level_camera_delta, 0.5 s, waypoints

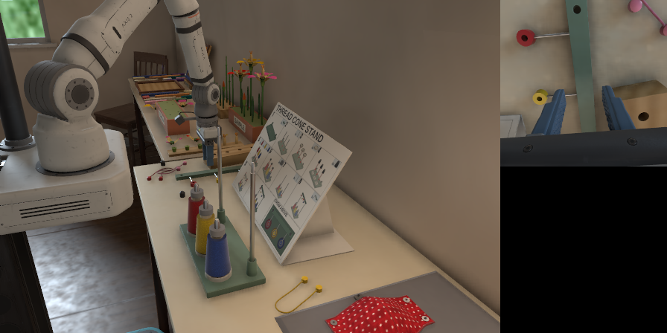R -137 518 1200, 0 100 0, -34 0 94, 42. Base. Camera 576, 0 41 91, 100 -1 0

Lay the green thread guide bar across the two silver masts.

R498542500500500500500 B500500500
